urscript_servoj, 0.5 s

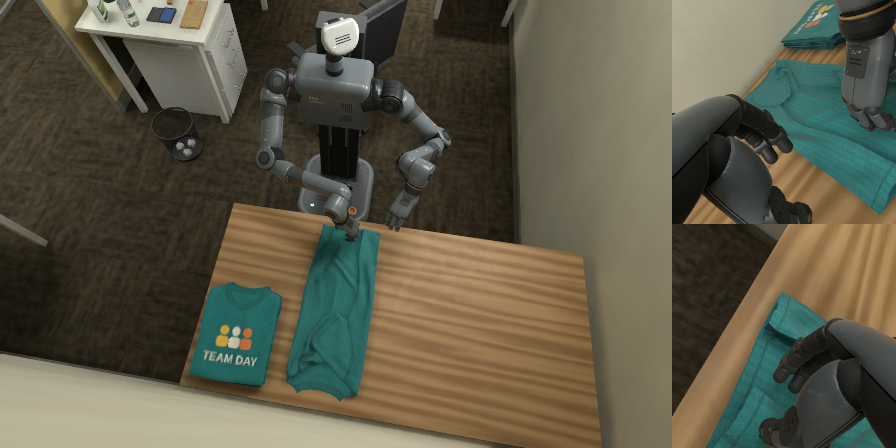R joints 58 11 -55 83 58 -85 -11, 517 118 64, -5 -34 -94, 13 93 -35, 36, tips 17 21 124, 26 73 125, 6 73 124, -15 74 121. L joints 1 49 12 134 58 -83 8, 495 306 199, 9 -5 -99, -92 38 -10, 51, tips 17 -13 123, 27 -80 124, 6 -81 124, -16 -81 121. Torso joints 580. Base. Camera 1164 199 1557, -41 -7 -91, -17 99 0
servoj([1.0114, 0.1891, -0.9670, 1.4516, 1.0193, -1.4835, -0.1892]) # right
rq_move(159) # right
set_thumb([0.017, 0.021, 0.124]) # right
set_index([0.026, 0.073, 0.125]) # right
set_middle([0.006, 0.073, 0.124]) # right
set_ring([-0.015, 0.074, 0.121]) # right
servoj([0.0149, 0.8542, 0.2076, 2.3463, 1.0146, -1.4495, 0.1452]) # left
rq_move(120) # left
set_thumb([0.017, -0.013, 0.123]) # left
set_index([0.027, -0.080, 0.124]) # left
set_middle([0.006, -0.081, 0.124]) # left
set_ring([-0.016, -0.081, 0.121]) # left
set_torso([0.580])
set_base([0.000, 0.000, 0.0000])

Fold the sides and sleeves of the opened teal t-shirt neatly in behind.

servoj([0.9859, 0.1806, -0.9926, 1.4195, 0.9983, -1.4390, -0.2087]) # right
set_thumb([0.017, 0.020, 0.124]) # right
set_index([0.026, 0.072, 0.125]) # right
set_ring([-0.015, 0.075, 0.121]) # right
set_thumb([0.017, -0.012, 0.123]) # left
set_index([0.027, -0.081, 0.124]) # left
set_ring([-0.015, -0.081, 0.121]) # left
